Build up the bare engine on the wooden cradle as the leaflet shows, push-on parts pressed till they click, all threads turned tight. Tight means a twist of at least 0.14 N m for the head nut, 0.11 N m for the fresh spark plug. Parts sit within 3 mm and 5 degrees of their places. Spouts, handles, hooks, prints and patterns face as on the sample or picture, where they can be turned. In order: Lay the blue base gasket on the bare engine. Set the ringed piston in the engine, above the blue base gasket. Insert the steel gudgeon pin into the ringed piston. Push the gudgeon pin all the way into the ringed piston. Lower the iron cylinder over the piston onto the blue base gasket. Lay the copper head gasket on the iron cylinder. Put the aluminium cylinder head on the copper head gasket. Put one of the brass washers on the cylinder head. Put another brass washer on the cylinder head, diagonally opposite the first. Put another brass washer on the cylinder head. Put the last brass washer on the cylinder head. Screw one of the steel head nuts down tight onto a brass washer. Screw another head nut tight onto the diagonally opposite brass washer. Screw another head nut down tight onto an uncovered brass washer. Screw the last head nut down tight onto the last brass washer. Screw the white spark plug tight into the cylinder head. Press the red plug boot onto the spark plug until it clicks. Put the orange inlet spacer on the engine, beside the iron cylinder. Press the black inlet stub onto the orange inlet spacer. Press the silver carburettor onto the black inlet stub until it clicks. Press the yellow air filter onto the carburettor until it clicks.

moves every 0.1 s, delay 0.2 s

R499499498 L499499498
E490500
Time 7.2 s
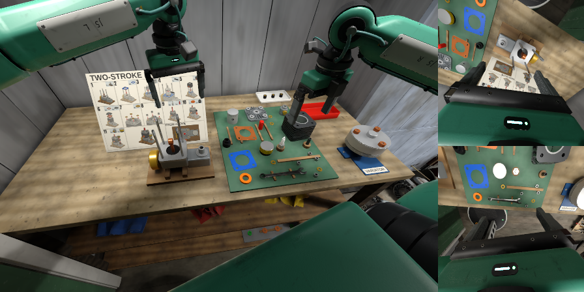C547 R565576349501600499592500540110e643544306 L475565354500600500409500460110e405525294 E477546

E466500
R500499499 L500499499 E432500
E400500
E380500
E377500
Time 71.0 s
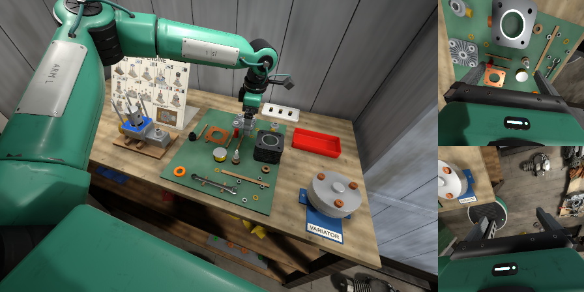C547 R632576269500600499593500463110e657544183 L533598367501600500472500404110e445525350 E522546

L528521494
L516518496500499499500
L505510499
hold
hold
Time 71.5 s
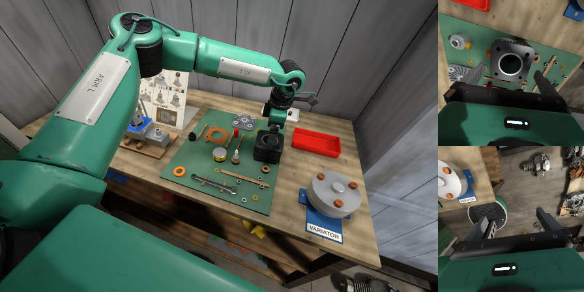C547 R631576269500600499593500463110e657544183 L548608365500600500474500404110e458531351 E522546

hold
hold
L499499499
Le503497499
L498499499
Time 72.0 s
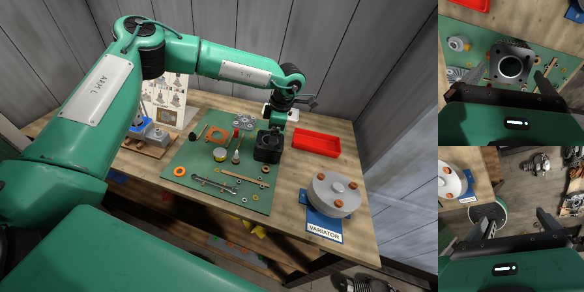C547 R631576269500600499593500463110e657544183 L548609365501600500474500403110e459531351 E522546

hold
hold
hold
L498509501
L498518501
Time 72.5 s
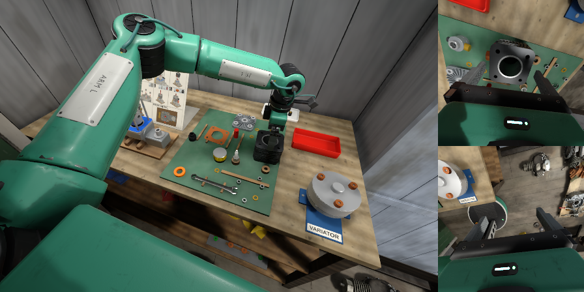C547 R631576269500600499593500463110e657544183 L548610365501600500474500403110e459530351 E522546

L498524501500501500500
L499522500
L499519499
L499512499
L499506500
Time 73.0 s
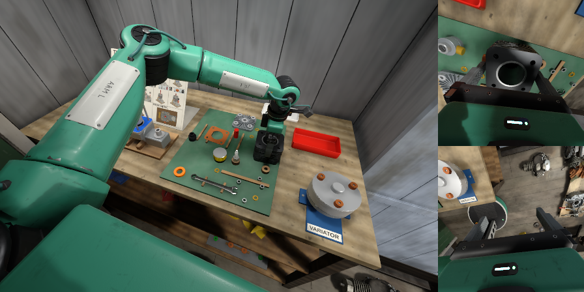C547 R631576269500600499593500463110e657544183 L548620365501600500473500404110e460536352 E522546

hold
hold
L499499499500500500460
L499499499500500500460
L499499500501500500460
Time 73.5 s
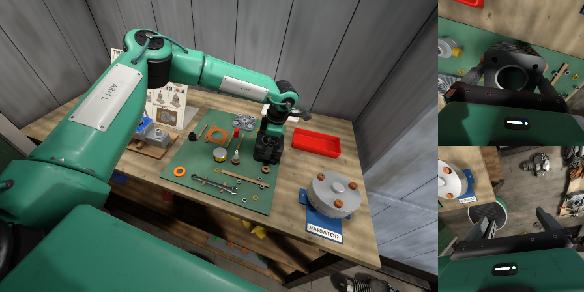C547 R631576269500600499593500463110e657544183 L548622365501600500473500404098e461537352 E522546

L499499500501500500490
L499499500501500500490
L499499500501500500490
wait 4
L499494499
L499488499
L499479499
L499470500500498499500
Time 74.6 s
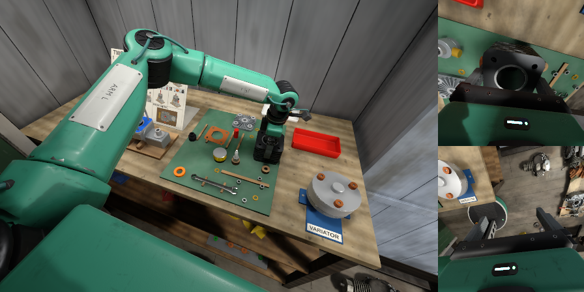C547 R631576269500600499593500463110e657544183 L548622365500600500473500404098e461537352 E522546

L495466499500493499500
L489461501500486499500
L483463502501482499500
L478467504501481500500e481480496
L474473503500481500500e479482496
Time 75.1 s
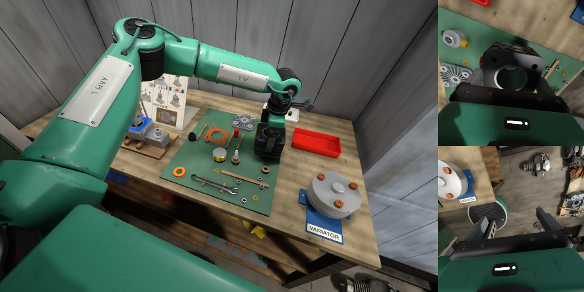C547 R631576269500600499593500463110e657544182 L545609365501600500486500401098e455529350 E522546

L472473504500480500500e477484496
L471474504500480500500e475486496
L471476504500480500500e476487495
L471477504500481499500e475488495
L470478505501481499500e475488494
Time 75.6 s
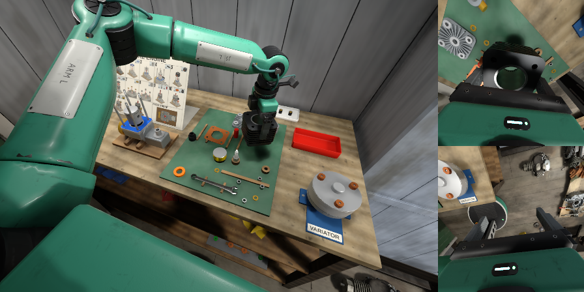C547 R631576269500600499593500463110e657544182 L532598367501600500522499402098e442521348 E522546

L469479505501481500500e475488493
L469480504500480500500e476491493
L469479504500480500500e476492493
L469480505500480500500e476492492
L469480504500481500500e476492491
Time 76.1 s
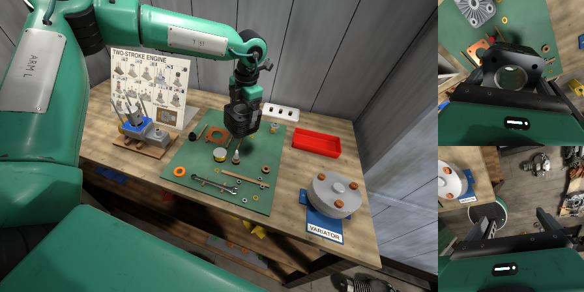C547 R631576269500600499593500463110e657544182 L517590370501600500555499416098e428516344 E522546

L469481504500481500500e476493490
L468481504500481500500e476494490
L468482505500481500500e476495490
L468482505501480500500e477495489
L468483504501480500500e478496489
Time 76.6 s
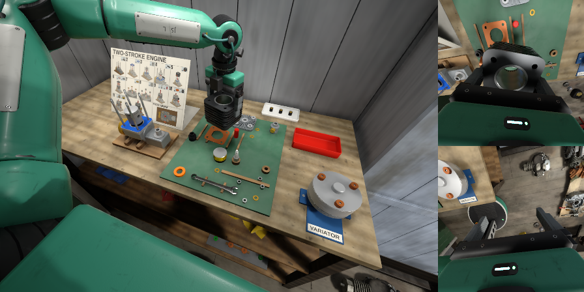C547 R632576269500600499593500463110e657544182 L503584372501600500578499438098e417513340 E522546

L469482504500481500500e478497489
L469482504500481500500e479498489
L469483504500481500500e479502490
L469483504500480500500e477510492
L468483504500480500500e477510492
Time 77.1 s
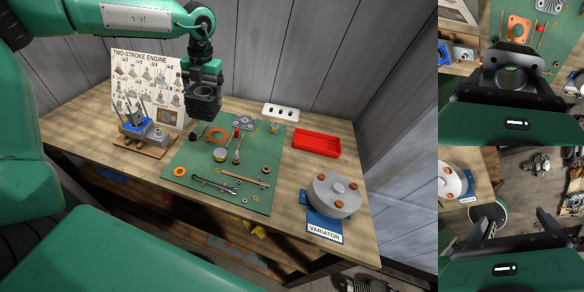C547 R632576269500600499593500463110e657544182 L487578375501600500595499469098e404512334 E522546

L468484505500481500500e479506490
L468484504500481500500e482502489
L469484504500481500500e482504489
L470484504501481500500e481510491
L469485504501480500500
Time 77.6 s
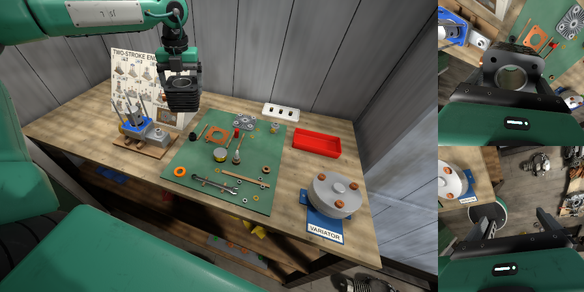C547 R632576269500600499593500463110e658544182 L469572378501600499600499509098e389516327 E522546

L468486504500480500500
L468485504500481500500
L468486504500481500500
L469486504500480500500
L469487504500480500500
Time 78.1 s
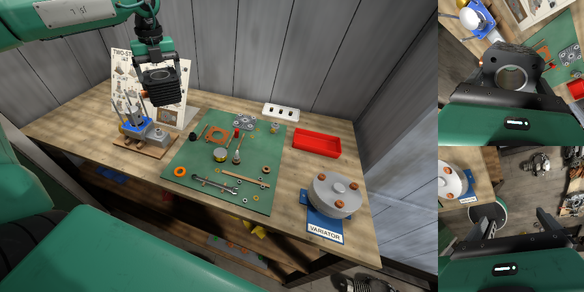C547 R632576269500600499593500463110e658544182 L454568381501600500592499540098e381521322 E522546

L469487504500481500500
L468487504500481500500
L468489504500481500500
L468490504500481501500e490504490
L468491504500481501500e491504491
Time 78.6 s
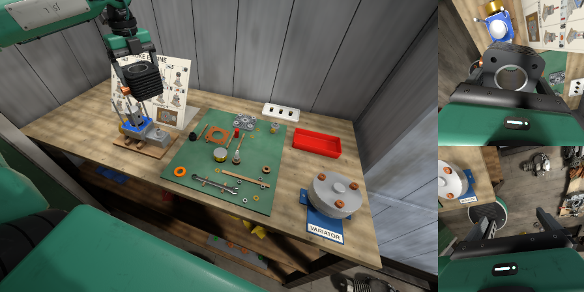C547 R632576269500600499593500463110e658544182 L436564384502600500569499572098e373526316 E522546

L470493503500481500500e492505492
L473497503500482500500e493505493
L481501501500486500500e495506496
L490501500501491500500e497504498
L497499499500495500500e500501500
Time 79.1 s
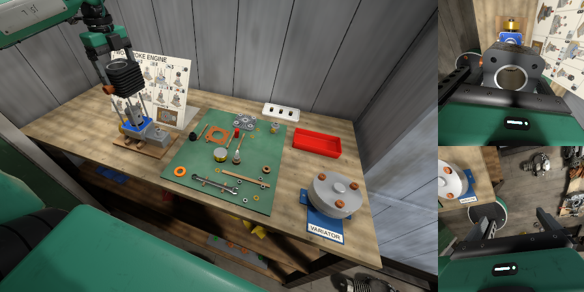C547 R632576269500600499593500463110e658544183 L420565387502600500541500591098e368530311 E522546

Le502498502
L502493498500500501500
hold
L501493497
hold
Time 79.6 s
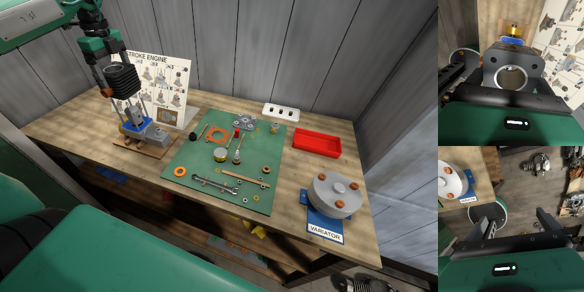C547 R632576269500600499593500463110e658544183 L418567387501600500536500593098e367531311 E522546

L501495497
L501498497
L502499497
L502499496
L501499496
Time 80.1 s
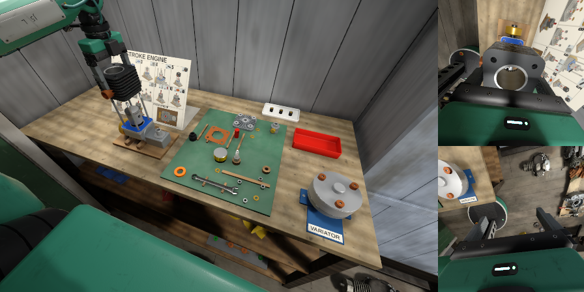C547 R632576269500600499593500463110e658544183 L418568387501600500536499593098e367532311 E522546

L501499497
L501499498
L501499498e500506502
L500499498e500506502
L500499498e501502502
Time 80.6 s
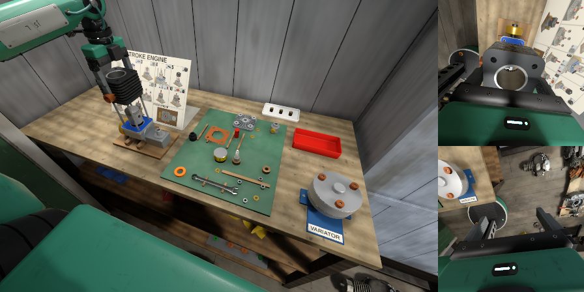C547 R632576269500600499593500463110e658544183 L419571387501600500536500593098e367533311 E522546

L501498498e501498501
L501499498e501499501
L501499498e501499501
L501499498e501499501
L501498498e501499501
